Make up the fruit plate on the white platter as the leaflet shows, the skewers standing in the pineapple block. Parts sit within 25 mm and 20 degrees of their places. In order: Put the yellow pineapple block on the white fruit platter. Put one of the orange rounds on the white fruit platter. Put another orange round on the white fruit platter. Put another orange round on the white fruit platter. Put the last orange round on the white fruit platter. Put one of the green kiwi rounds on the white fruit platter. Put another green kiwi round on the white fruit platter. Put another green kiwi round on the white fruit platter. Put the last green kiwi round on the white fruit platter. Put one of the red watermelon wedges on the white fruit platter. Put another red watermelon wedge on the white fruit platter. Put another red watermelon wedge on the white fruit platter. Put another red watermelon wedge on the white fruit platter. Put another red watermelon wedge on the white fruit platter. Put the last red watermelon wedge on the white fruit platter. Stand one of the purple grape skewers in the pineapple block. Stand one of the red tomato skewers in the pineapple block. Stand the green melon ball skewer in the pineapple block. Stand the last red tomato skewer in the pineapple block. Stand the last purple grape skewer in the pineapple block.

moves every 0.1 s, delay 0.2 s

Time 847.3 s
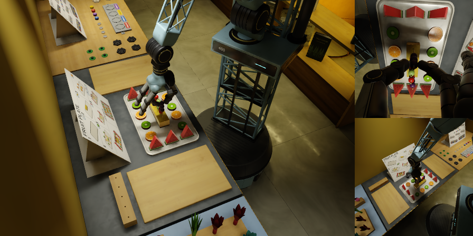C549 R484739485500600502408500462015t500479676i530605671m500518678r470605671e536572515

hold
hold
R500502501
R501505501
R501506501
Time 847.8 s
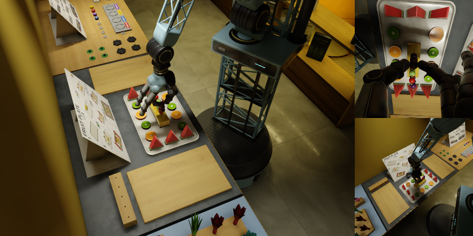C549 R484740485500600502408500462015t500479676i530605671m500518678r470605671e536572515

R500505500
R500505500
R500505500
R500505501
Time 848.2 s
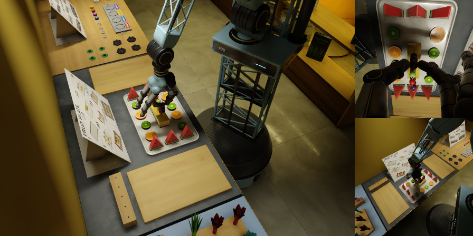C549 R484742485500600502408500462015t500479676i530605671m500518678r470605671e534573514

R500504501
hold
hold
hold
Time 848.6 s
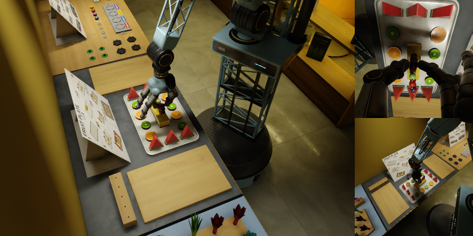C549 R484744485500600502408501462015t500479676i530605671m500518678r470605671e533574513

R500501500
hold
R500502500
hold
R500501500
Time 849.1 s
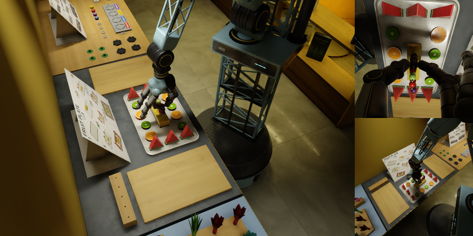C549 R484745485500600502408501462015t500479676i530605671m500518678r470605671e533574513

hold
hold
R500504500
R500508500
R500510500
